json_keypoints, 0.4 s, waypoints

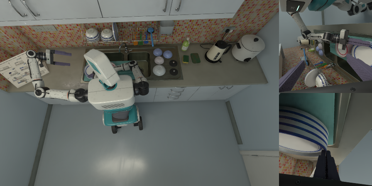R 417 306 73, 22 79 -57, -96 27 0, 2. L 402 362 398, 8 -86 -50, -5 50 -86, 128. Base. Camera -392 -174 1350, 39 -3 -92, -12 -99 -2
{"right": {"points": [390.7, 210.9, 141.4, 427.5, 302.7, 72.5, 405.8, 308.7, 72.6]}, "left": {"points": [392.5, 465.4, 458.6, 398.4, 399.3, 334.2, 405.2, 325.0, 462.1]}, "base": [0.0, 0.0, 0.000]}

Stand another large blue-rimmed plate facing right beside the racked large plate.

{"right": {"points": [392.4, 184.6, 215.4, 432.0, 281.3, 155.4, 413.0, 287.5, 156.2]}, "left": {"points": [392.5, 465.4, 458.6, 398.4, 399.2, 334.3, 405.1, 325.0, 462.1]}, "base": [-0.1, 0.0, 0.000]}
